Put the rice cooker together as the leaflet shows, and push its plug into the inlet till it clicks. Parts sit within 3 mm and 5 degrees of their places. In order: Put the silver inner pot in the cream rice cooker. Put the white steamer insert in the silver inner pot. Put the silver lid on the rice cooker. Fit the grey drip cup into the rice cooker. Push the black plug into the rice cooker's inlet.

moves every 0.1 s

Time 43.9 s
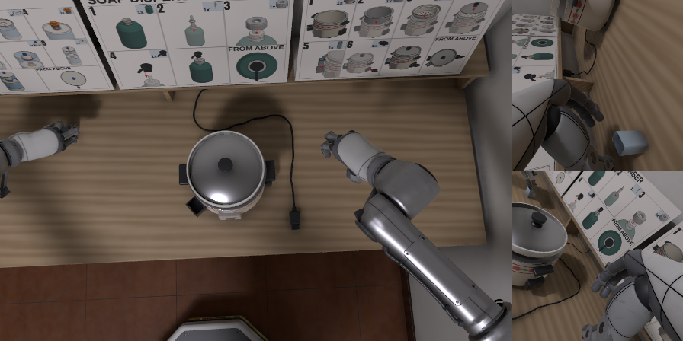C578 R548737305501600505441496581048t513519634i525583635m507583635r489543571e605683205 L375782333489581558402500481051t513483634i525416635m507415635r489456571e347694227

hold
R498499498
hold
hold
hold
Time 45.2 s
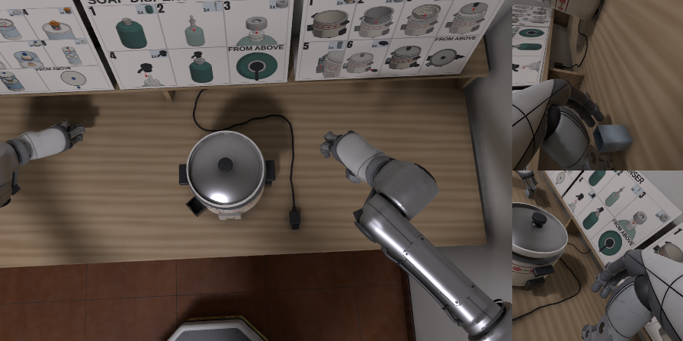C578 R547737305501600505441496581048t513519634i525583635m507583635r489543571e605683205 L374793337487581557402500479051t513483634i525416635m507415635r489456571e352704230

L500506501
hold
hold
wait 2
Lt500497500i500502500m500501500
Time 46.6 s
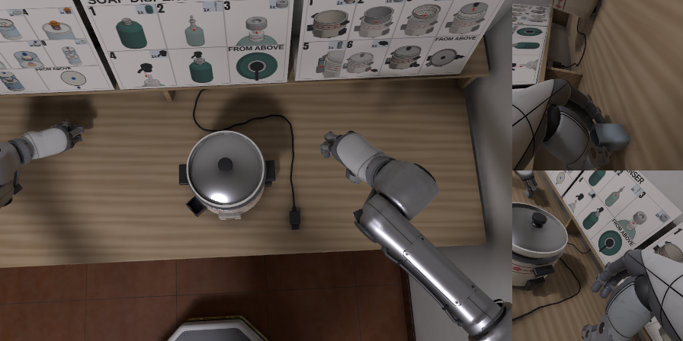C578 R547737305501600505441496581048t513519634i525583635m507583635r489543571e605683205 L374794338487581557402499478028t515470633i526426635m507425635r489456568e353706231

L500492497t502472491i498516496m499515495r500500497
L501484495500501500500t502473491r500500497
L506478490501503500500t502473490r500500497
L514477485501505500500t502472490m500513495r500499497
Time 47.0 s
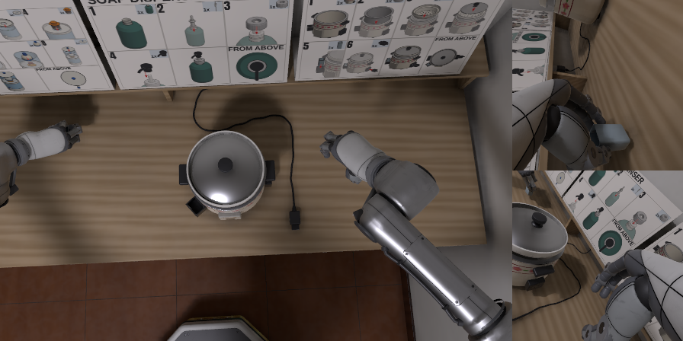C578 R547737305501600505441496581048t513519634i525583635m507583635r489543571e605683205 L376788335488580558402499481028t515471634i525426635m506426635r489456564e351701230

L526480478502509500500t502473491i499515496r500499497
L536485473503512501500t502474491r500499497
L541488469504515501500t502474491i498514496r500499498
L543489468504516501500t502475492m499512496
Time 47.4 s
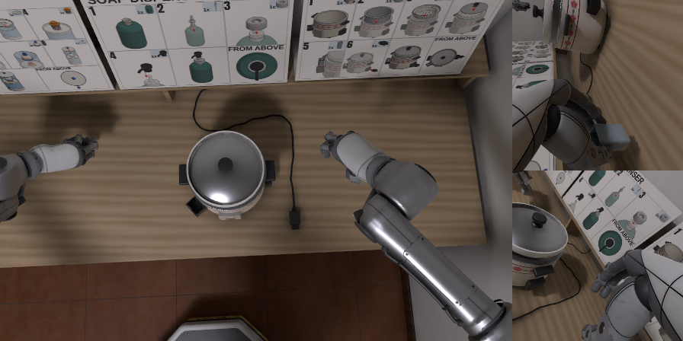C578 R547737304501600505441496581048t513519634i525583635m507583635r489543571e605683205 L391782325497577564400498498028t515471634i525426635m507426635r489455561e344695225

L544490468504516501500t502475492i498513496r500498499
L545490468504516501500t502476492
L544490468503516500500t502476492
L544489468503516500500t501476492
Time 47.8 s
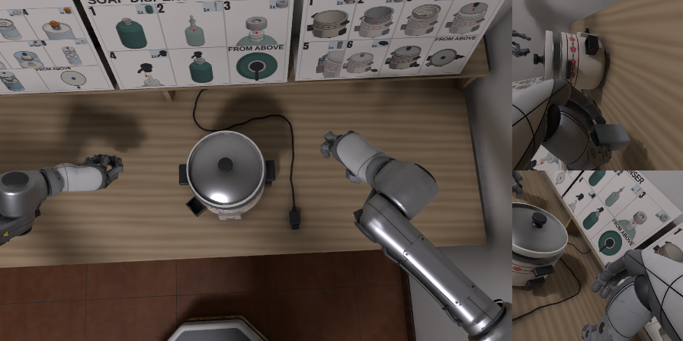C578 R547737304501600505441496581048t513519634i525583635m507583635r489543571e605683205 L409777313510574567402496519028t515471634i525426635m507426635r489453560e342692222

L544489468504516501500t501475492
L544489468504516501500t501475492
L544489469504516501500t501475492
L543490469503516501500t501475492
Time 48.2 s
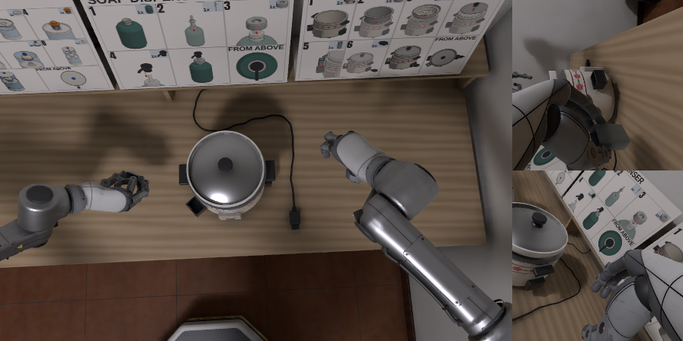C578 R547737304501600505441496581048t513519634i525583635m507583635r489543571e605683205 L428773300523570568409492540028t515471634i525426635m507426635r489453560e343689223

L544489469504516501500t501475492
L544489469504516501500t501475492
R499499499 L544489469504516501500t501475492
L543490470503516501500t501475492
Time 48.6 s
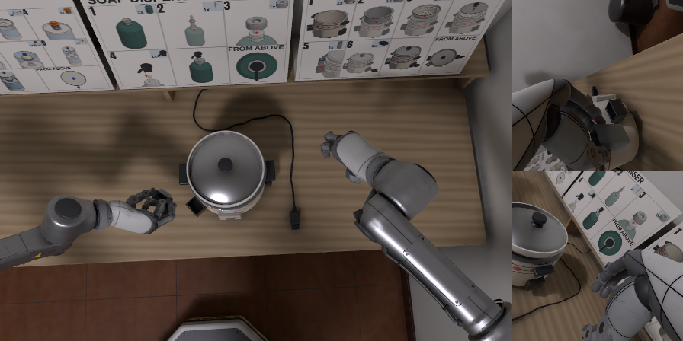C578 R547737305501600505441496581048t513519634i525583635m507583635r489543571e605683205 L447769288537566565420487558028t515471634i525426635m507426635r489453560e348686227

L542495476503515501500t501475492
L539501484503513501500t501475492e528497518
L529507494502509500500t501475492
L517510502501505500500t501475492
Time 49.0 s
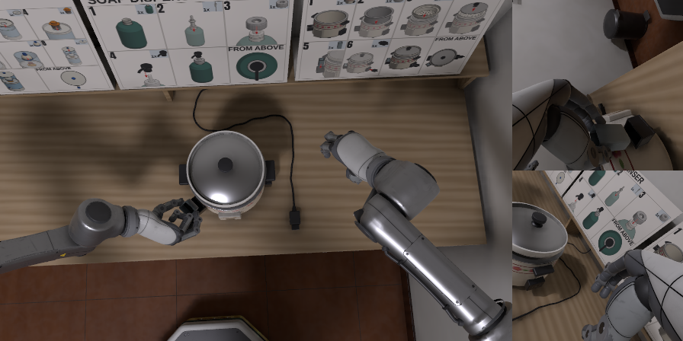C578 R547738305501600505441496581048t513519634i525583635m507583635r489543571e605683205 L462770283546565561430484570028t515471634i525426635m507426635r489453560e358685234

L506507503t501475492
L501502501t501475492
Lt501475492
Lt501475492
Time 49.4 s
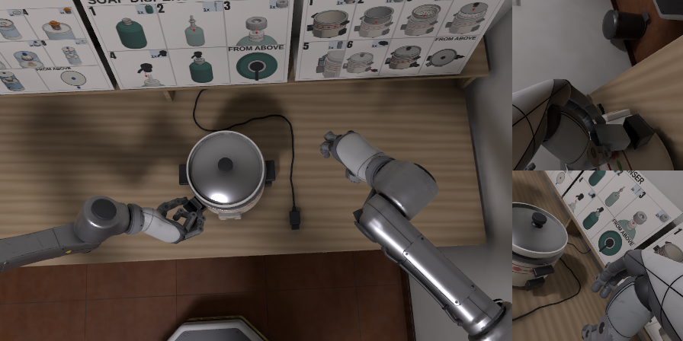C578 R547737305501600505441496581048t513519634i525583635m507583635r489543571e605683205 L463771284546565560431484570028t515471634i525426635m507426635r489453560e360687235

L499499499t501475492
L498502499500501500500t501475492
L498504500500502499500t501475492
L498505500t501475492
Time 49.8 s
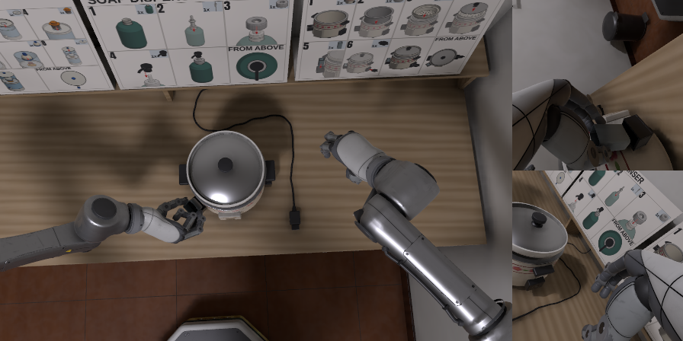C578 R547738305501600505441496581048t513519634i525583635m507583635r489543571e605683205 L463772284548564560432484572028t515471634i525426635m507426635r489453560e360687235

L499505500t500475492
L499504497t500475492
L499502495t500475492
L499500495499500500500t500475492
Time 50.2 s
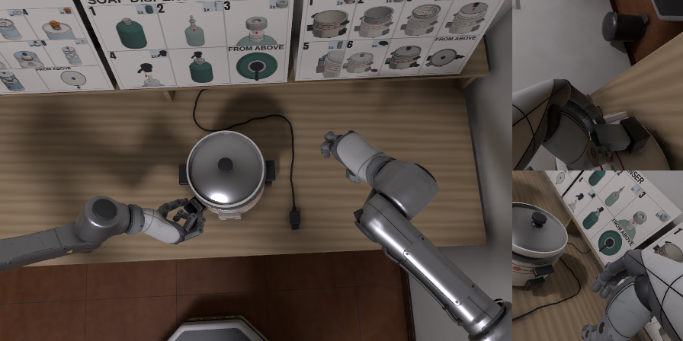C578 R547737305501600505441496581048t513519634i525583635m507583635r489543571e605683205 L463774283548564560432484572028t515471634i525427635m507426635r489453560e360689235

L499499498496500501500t500475492
L500500502492500502500t500475492
L501501504488500502500t500475492m500511496
L502502505487500502500t500475492
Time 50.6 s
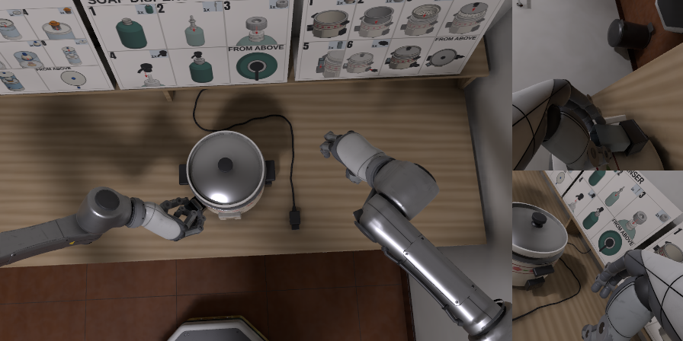C578 R547737305501600505441496581048t513519634i525583635m507583635r489543571e605683205 L463775284546572551432492573028t515471634i525427635m507427635r489453560e364685237

L501502504488500502500t500475492i499512497
L500503504490500502500t500475492
L500502504491500502500t500475492
L500503503494500502500t500475492
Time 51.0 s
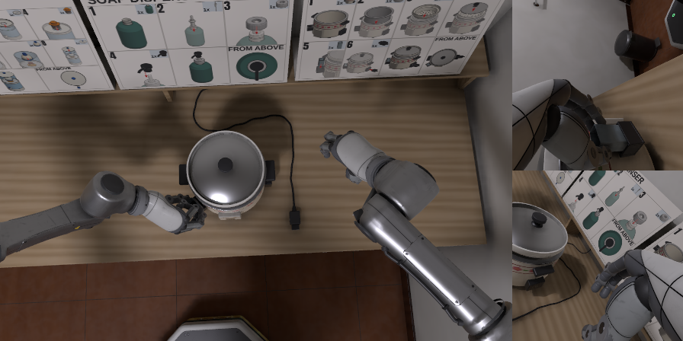C578 R547737305501600505441496581048t513519634i525583635m507583635r489543571e605683205 L463776286544580541432500574029t515471634i526427635m507426635r489453560e372682240

L500504501t500475492
L499505500t500476492
L499505499t500476492
L499505499t500476492
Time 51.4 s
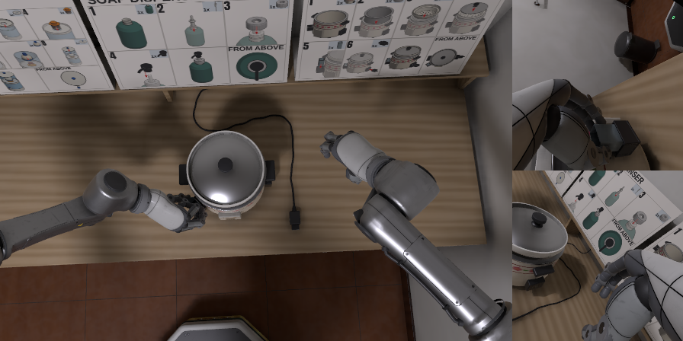C578 R547737305501600505441496581048t513519634i525583635m507583635r489543571e605683205 L463779287544581540432501574029t515471634i526427635m507426635r489453560e375684241

L499506499t500476492
L499505499t500475492
L499503499t500475492
Lt500475492
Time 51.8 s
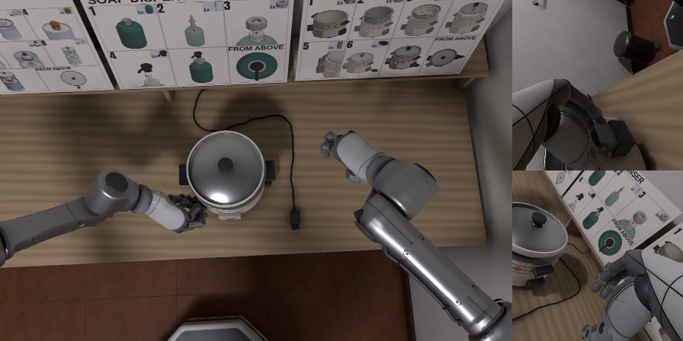C578 R547737305501600505441496581048t513519634i525583635m507583635r489543571e605683205 L463781287544581540432501574028t515471634i526427635m507426635r489453560e375685241

Lt500475492
Lt500476492
Lt500476492
Lt500476492
Lt500475492
Lt500475492
Lt500475492
Lt500475492
Lt500475492
Lt500476492
R498501498499499500500 Lt500487497i499506499m499506499
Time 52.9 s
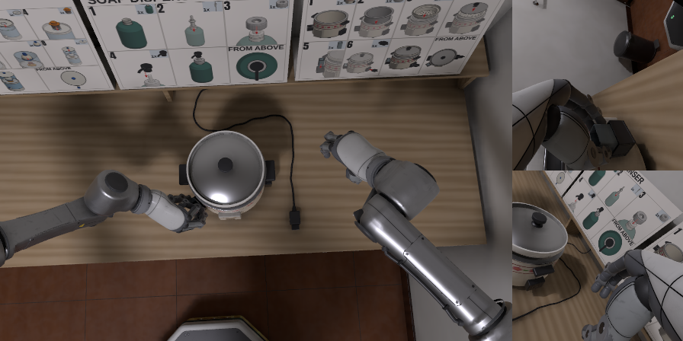C578 R547738305501600505441496581048t513519634i525583635m507583635r489543571e605683205 L463781287544581540432501574029t515471634i526427635m507426635r489453560e375685241

R496505496499496500500 Lt500499500i500501500m500501500
R494512493498492501500 Lt500501500i500499500m500499500
R491519489496488501500
R489525487495484502500 Lt500500499i500499500m500499500
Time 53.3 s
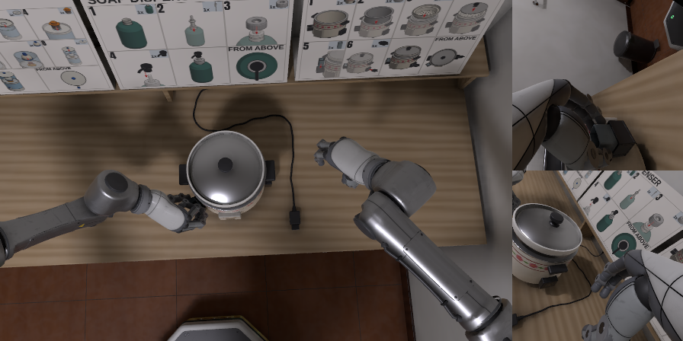C578 R545744301499600501431499572048t513519634i525583635m507583635r489543571e605685206 L463781287544581540432500574033t515473634i526425635m507425635r489453560e375685241

R487527486495482502500 Lt500501500i500499500
R486529485494481502500 L497496498t499504500i500495500m500495500
R486530484494481502500 L494490495t499507500i500494500m500494500r500502505
R486529485494481502500 L490484493t499505500i500496500m500496500
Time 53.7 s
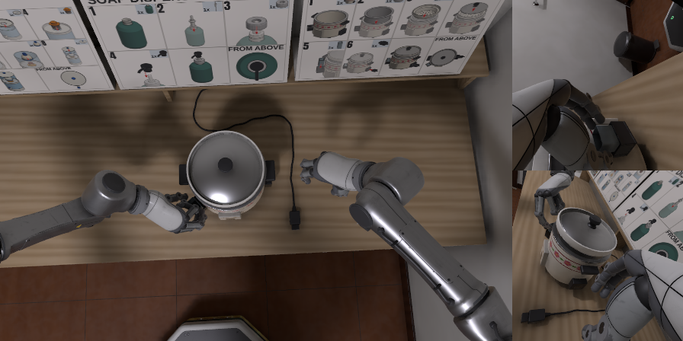C578 R539756296497600493414501551048t513519634i525583635m507583635r489543571e603692210 L462779286544581540432500574043t514479634i526420636m507419635r489454563e373684241

R487528485494482502500 L485480492i500499500r500501506
R486529485494482502500 L475480495r500501506
R486529485494481502500e485519520 L463482500
R486530485494481501500e483519521 L454485504t500499500r500501504
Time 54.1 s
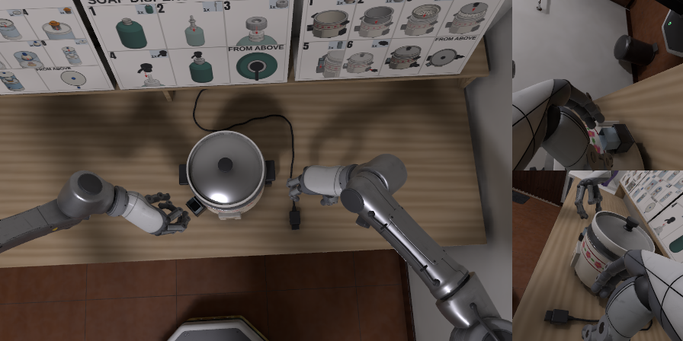C578 R534769289497599484404502526048t513519634i525583635m507583635r489543571e599700216 L450771285544580540432500573045t514480634i526419636m507419635r489456570e366677237

R486529485494481501500 L449486506
R486530485494482501500 L450488505e473501485
R487530487495483502500 L453488505e472507485
R490528490496486501500 L460491504
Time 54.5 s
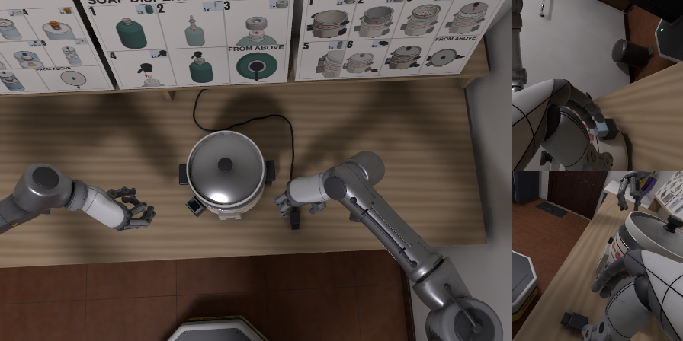C578 R529781284500597476400500502048t513519634i525583635m507583635r489543571e593708223 L431766287544580540432500573044t514479634i526419636m507419635r489456571e354676230

R494524494497491501500 L471493503
R498516497498495500500 L483496502
R500507498
hold
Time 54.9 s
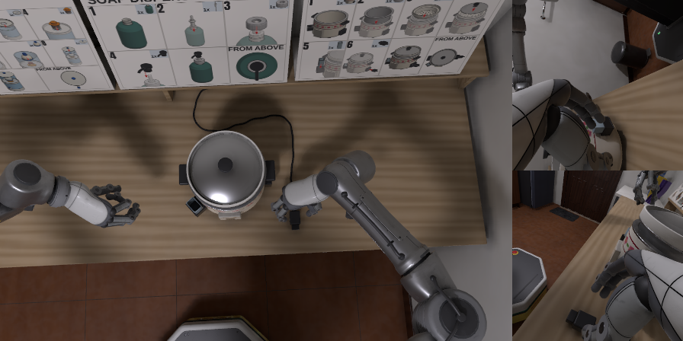C578 R528787283501596474400500495048t513519634i525583635m507583635r489543571e589713225 L425765288544581540432501574044t514479634i526419636m507419635r489456571e350676227

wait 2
L499499499
R499500499
R500505499
R500511499
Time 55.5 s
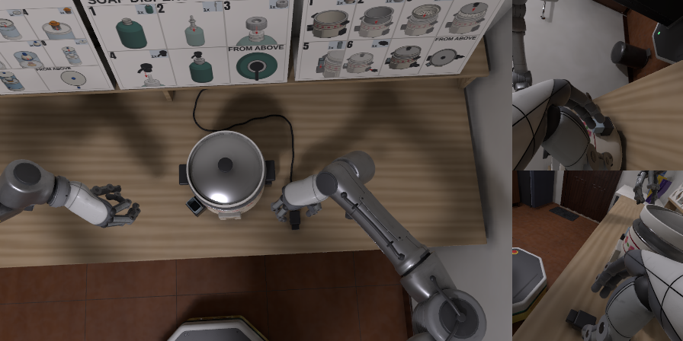C578 R528788283502597474400500495048t513519634i525583635m507583635r489543571e589714225 L425765288544581540432500574044t514479634i526419636m507419635r489456571e350675227

R500516499
R500519499
R500519498
R500517498501500500500
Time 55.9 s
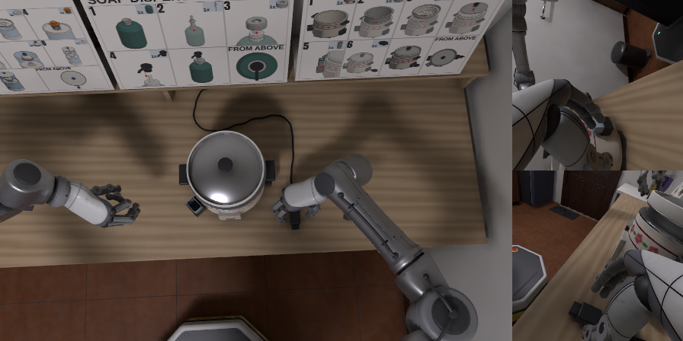C578 R529795283501596474400500495048t513519634i525583635m507583635r489543571e587718226 L425765288544581540432500574044t514479634i526419636m507419635r489456571e350675227

R499515499
R499512499
R500507499
hold
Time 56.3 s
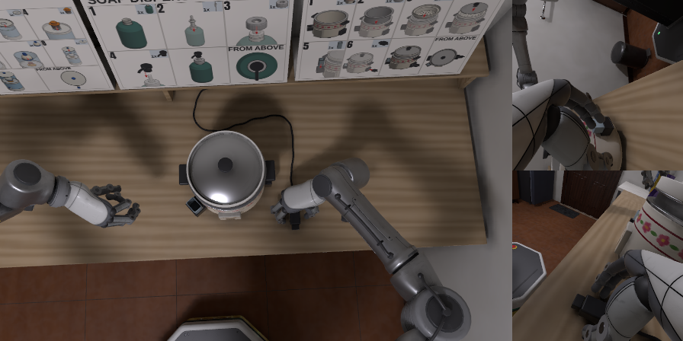C578 R529801283501597474400500495048t513519634i525583635m507583635r489543571e586721226 L425765288544581540432500574044t514479634i526419636m507419635r489456571e350675227

hold
hold
Rt500503500i500497500m500497500
Rt501504500i500496500m500496500
Rt501504500i500496500m500496500
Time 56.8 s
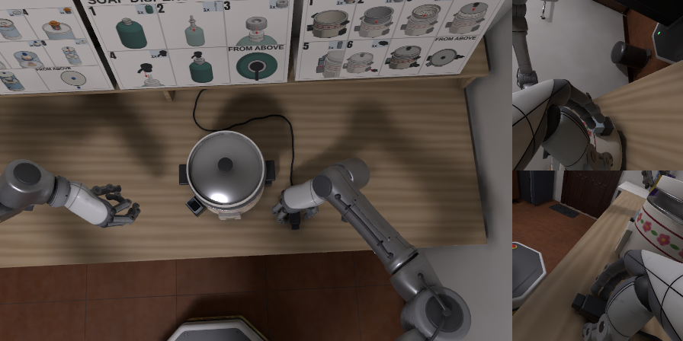C578 R529801283501597474400500495042t514522634i525580635m507580635r489543571e586721226 L425765288544581540432500574044t514479634i526419636m507419635r489456571e350675227

Rt501504500i500496500m500496500
Ri500497500m500496500
Rt500503500i500496500m500496500
Rt501503500m500496500
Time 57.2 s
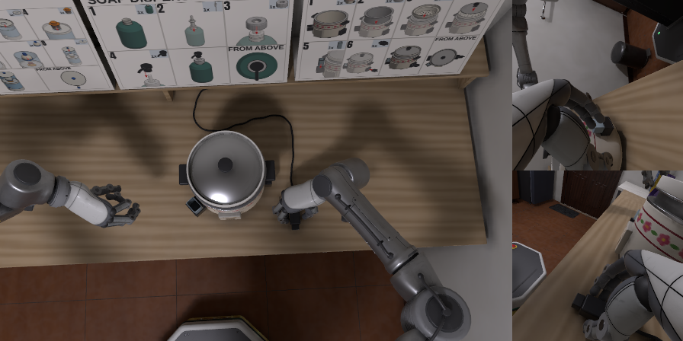C578 R529801283501597474400500495034t514525634i525575635m507575635r489543571e586721226 L425765288544581540432500574044t514479634i526419636m507419635r489456571e350675227

Rt501503500i500497500m500496500
Rt501504500i500497500m500496500
Ri500497500m500496500
Rt501503500i500497500m500496500
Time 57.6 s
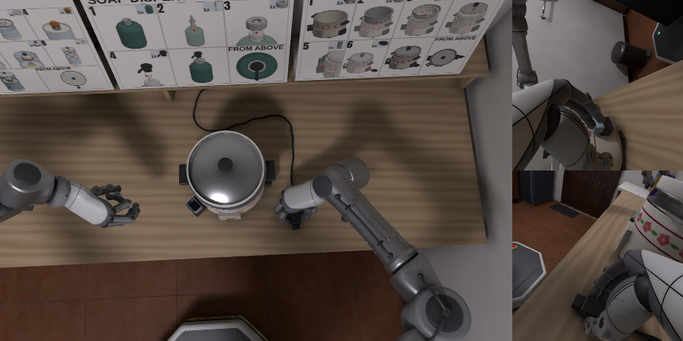C578 R529801283501597474400500495026t515529634i525572635m507571635r489543571e586721226 L425765288544581540432500574044t514479634i526419636m507419635r489456571e350675227

Rt500499500i500497500m500501500
R499495499500501500500i500496500
R499488500500503500500t500501500i500501500m500499500
R500484503500506500500t501514497i499497499m499493498r500500498e503491500
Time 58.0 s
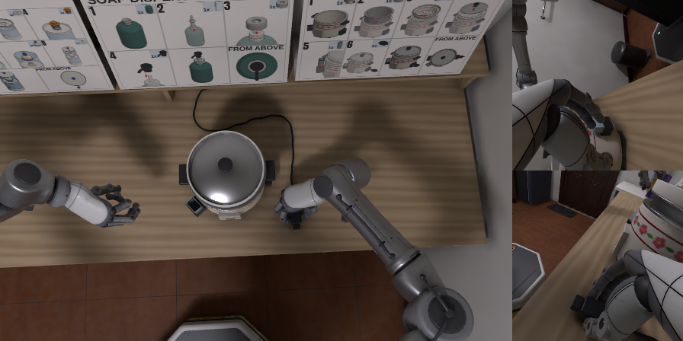C578 R528798283501597474400500498026t515528634i526570635m507571635r489543571e587720225 L425765288544581540432501574044t514479634i526419636m507419635r489456571e350675227

R501484506500511500500t503526492i499491497m499488495r500500497e505489499
R501487509500516500500t503531489i498485495m499485494r500500497
R501492510500519500500t502528490r500500497
R501496510500519500500t502528490i498485495m499484494r500500497
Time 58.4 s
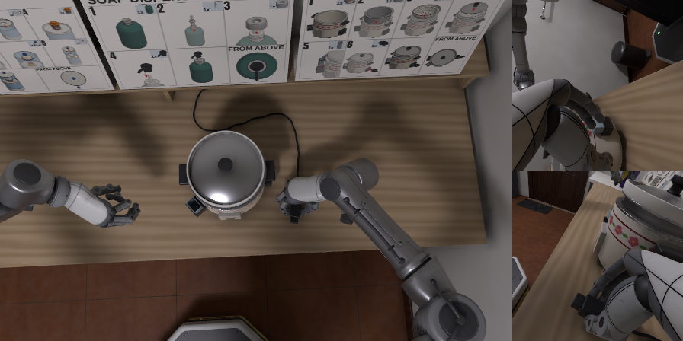C578 R529794287495597474402500520022t515531634i525570635m507569635r489543567e590716223 L425765288544581540432500574044t514479634i526419636m507419635r489456571e350676227

R501497511500519500500t502528490r500500497
R501497511501520501500t502529490r500500497
R501498510501520501500t502529489r500501497
R501498510501520500500t502529489r500501497e505493496
